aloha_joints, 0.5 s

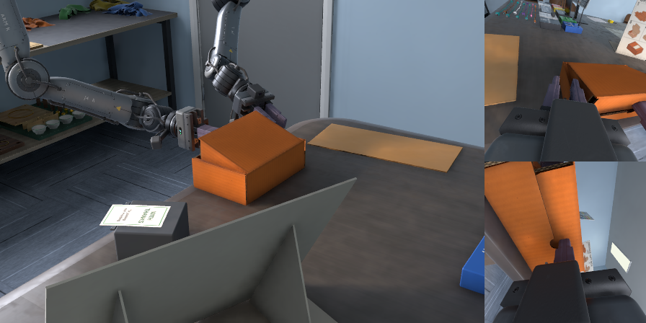R joints 10 2 -62 67 61 2 -67, 541 -16 88, 100 0 1, -1 0 100, 0. L joints 38 37 -91 87 39 -27 59, 598 129 88, 92 -25 -29, -25 -97 3, 24. Torso joints 453. Base. Camera 1396 -997 631, -57 70 -42, 78 62 -3
[0.667, 0.640, -1.595, 1.511, 0.678, -0.470, 1.021, 0.25, 0.176, 0.033, -1.088, 1.163, 1.060, 0.027, -1.177, 0.00, 0.453, 0.000, 0.000, 0.000]

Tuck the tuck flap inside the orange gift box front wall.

[0.662, 0.637, -1.605, 1.507, 0.645, -0.495, 1.016, 0.26, 0.140, 0.058, -1.106, 1.228, 1.083, 0.019, -1.208, 0.00, 0.452, 0.000, 0.000, 0.000]
